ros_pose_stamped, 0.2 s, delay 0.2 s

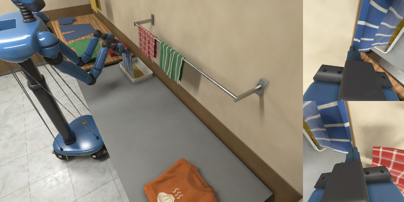R 667 -63 334, 83 0 -55, 55 0 83, 3. L 668 179 334, 83 0 -55, -55 0 -83, 2. Base. Camera 129 -1434 1133, 35 62 -70, 87 -50 -1
right_pose: {position: {x: 0.6673, y: -0.0627, z: 0.3341}, orientation: {x: 0.625, y: 0.621, z: 0.335, w: 0.336}}
right_gripper: {position: 0.0028}
left_pose: {position: {x: 0.6684, y: 0.1788, z: 0.3340}, orientation: {x: -0.624, y: 0.622, z: -0.334, w: 0.334}}
left_gripper: {position: 0.0017}
base: {forward: 0.0000, left: 0.0000, turn_left: 0.000}

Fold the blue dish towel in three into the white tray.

right_pose: {position: {x: 0.6677, y: -0.0627, z: 0.3270}, orientation: {x: 0.624, y: 0.622, z: 0.332, w: 0.336}}
right_gripper: {position: 0.0053}
left_pose: {position: {x: 0.6684, y: 0.1790, z: 0.3259}, orientation: {x: -0.624, y: 0.624, z: -0.331, w: 0.334}}
left_gripper: {position: 0.0000}
base: {forward: -0.0001, left: 0.0000, turn_left: 0.000}
